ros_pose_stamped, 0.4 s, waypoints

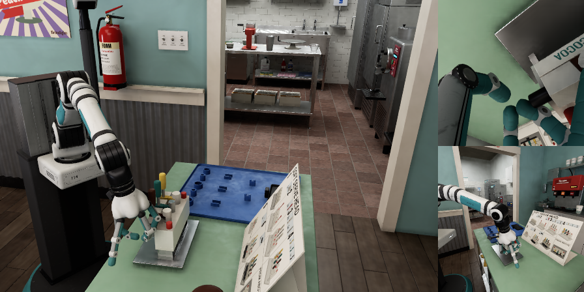R 743 -131 110, 21 14 -97, 79 56 25, 13, tips 0 -15 132, 113 -37 129, 7 12 132, -9 12 133, -112 -37 129. Camera 1489 -605 756, -64 66 -39, 72 70 1
pose: {position: {x: 0.7434, y: -0.1314, z: 0.1100}, orientation: {x: 0.457, y: 0.880, z: 0.112, w: 0.062}}
gripper: {position: 0.0134}
thumb: {thumb_x: 0.0000, thumb_y: -0.0147, thumb_z: 0.1323}
index: {index_x: 0.1129, index_y: -0.0369, index_z: 0.1291}
middle: {middle_x: 0.0075, middle_y: 0.0123, middle_z: 0.1322}
ring: {ring_x: -0.0090, ring_y: 0.0120, ring_z: 0.1329}
little: {little_x: -0.1124, little_y: -0.0367, little_z: 0.1293}

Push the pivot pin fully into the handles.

pose: {position: {x: 0.7405, y: -0.1275, z: 0.1096}, orientation: {x: 0.458, y: 0.879, z: 0.115, w: 0.059}}
thumb: {thumb_x: 0.0000, thumb_y: -0.0144, thumb_z: 0.1323}
index: {index_x: 0.1129, index_y: -0.0370, index_z: 0.1292}
middle: {middle_x: 0.0086, middle_y: 0.0116, middle_z: 0.1324}
ring: {ring_x: -0.0096, ring_y: 0.0124, ring_z: 0.1326}
little: {little_x: -0.1128, little_y: -0.0362, little_z: 0.1298}
